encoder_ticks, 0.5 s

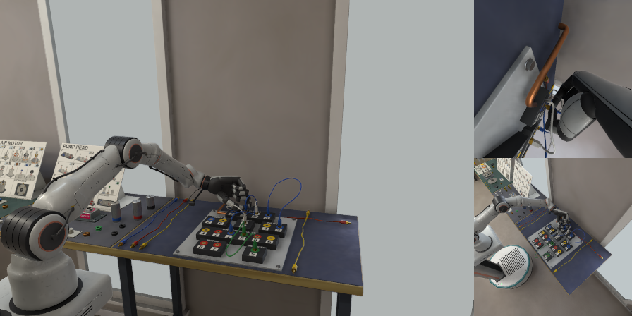R joints 8 62 61 120 -79 -120, 747 -357 902, -48 -81 -35, 87 -49 -7, 0, tips 24 53 155, 26 78 158, 9 64 89, -14 61 80, -31 59 73. Torso joints 500. Base. Camera -542 -717 1477, 92 28 -26, 29 -96 -2
2135,2758,2740,3414,1154,688,0,24,53,155,26,78,158,9,64,89,-14,61,80,-31,59,73,500,0,0,2048

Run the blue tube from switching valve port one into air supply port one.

2136,2763,2749,3412,1157,693,0,30,86,133,34,46,133,9,64,89,-14,61,79,-31,59,72,500,0,0,2048
